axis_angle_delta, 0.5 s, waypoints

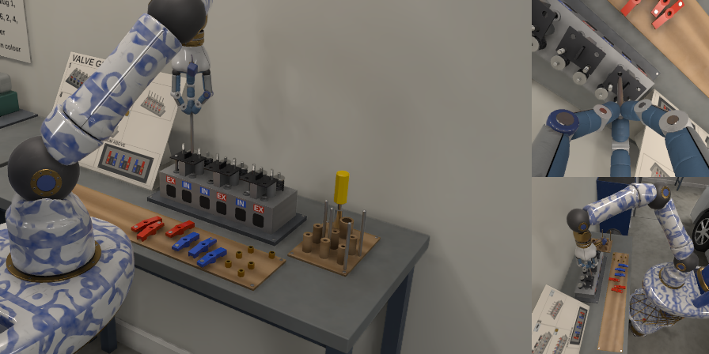R 539 66 251, 0 0 -100, -17 99 0, 2, tips 0 -9 146, 8 4 146, -8 5 146. Base. Camera -567 -798 737, 78 46 -43, 52 -85 4

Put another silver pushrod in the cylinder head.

position: 0.1 -0.1 -7.0; rotation: -0.13 0.99 0.01 1.1; gripper: 0.1; thumb: 0.0 1.0 -0.5; index: -1.3 -0.7 -0.8; middle: 1.2 -0.7 -0.8
base: 0.0 0.0 0.0
